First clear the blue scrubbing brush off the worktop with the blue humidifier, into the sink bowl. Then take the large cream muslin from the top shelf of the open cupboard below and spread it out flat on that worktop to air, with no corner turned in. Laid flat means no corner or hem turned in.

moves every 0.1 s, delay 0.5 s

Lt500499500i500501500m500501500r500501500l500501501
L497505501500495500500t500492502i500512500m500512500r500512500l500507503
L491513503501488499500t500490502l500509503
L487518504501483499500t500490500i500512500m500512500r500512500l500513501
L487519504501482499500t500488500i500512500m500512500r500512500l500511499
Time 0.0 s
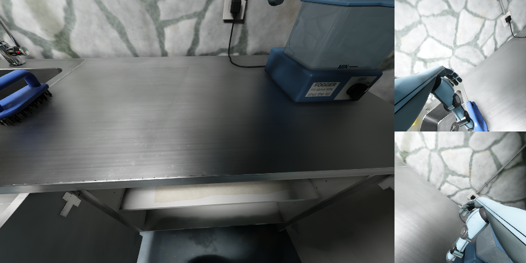C546 R521498319500600500495500600108t516523626i525655627m507655627r489656622l472656603e592482271 L404493316500600500505500400108t516477626i525345627m506345627r489344622l472344603e381504238

L488518505501482498500t500490500i500512500m500512500r500512500l500511499
L489517505501482498500t500492499i500512500m500512500r500512500l500511500
L490516504501482499500t500494499i500511500m500511500r500511500l500506500
L491515504501482499500t500496499i500505500m500505500r500505500l500505500
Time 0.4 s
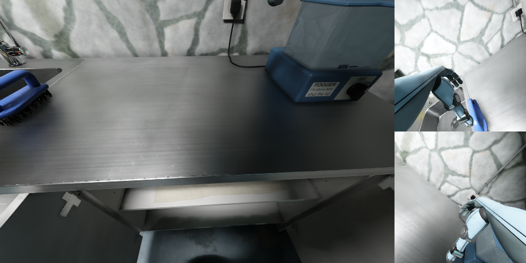C546 R521499319500600500495500600108t516523626i525655627m507655627r489656622l472656603e592482271 L401496317501600501517501401097t516469628i525356627m506356627r489355622l472353607e381505236

R501499499 L492514504501482498500t500489500i500503500m500504500r500503500l500504500
L493513504501482498500t500489500l500503500
L494513504501482498500t500499500i500503500m500502500
L494512504501483498500t500496501i500506500m500503500r500501500
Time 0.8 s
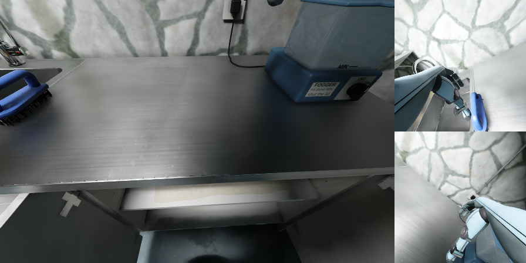C546 R521498319500600500495500600108t516523626i525655627m507655627r489656622l472656603e592482271 L396504320503600503543501410071t516458628i525371627m506371627r489371622l473369606e380506233

R500500500 L495511504501483498500t500498500i500501500m500501500
L496510503501482498500t500492500i500502500m500502500
L496510503501482498500t500498499i500497500m500499500
L496510504501482498500e505496515
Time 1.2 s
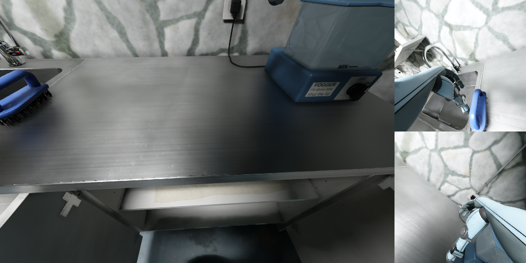C546 R521498319500600500495500600108t516523626i525655627m507655627r489656622l472656603e592482271 L392511322505600506567501426055t516448628i525376627m506376627r489375622l473373606e380506237

L496511504500482498500m500498500e507488510
L496510504501483498500e509482507
L496510503501483498500e510481507
L495510503501482498500e510482507
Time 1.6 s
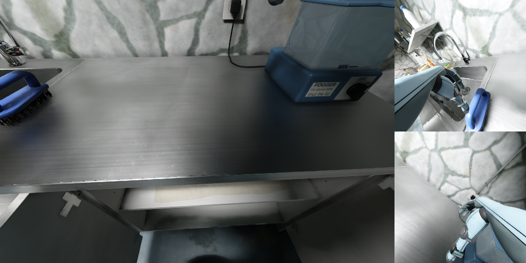C546 R521498319500600500495500600108t516523626i525655627m507655627r489656622l472656603e592482271 L390515323506599509584500446049t516444628i525379627m506378627r489376622l473373606e381507244

L496510503501482498500e511483509
L496510503501482498500e512484510
L497508502501487498500e509489508
hold
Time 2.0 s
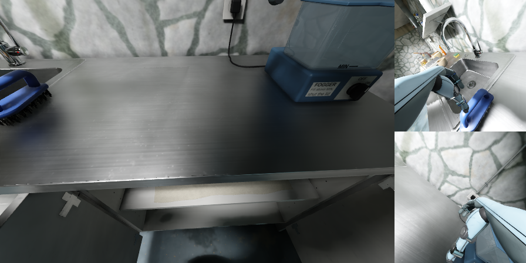C546 R521498319500600500495500600108t516523626i525655627m507655627r489656622l472656603e592482271 L388520326507599512596497471051t516444628i525377627m506377627r489376622l473373606e384503249

L499500499500499500500
hold
L500500500t500499500i500501500m500501500r500501500l500501500
L500507500t500498500r500502500l500502500
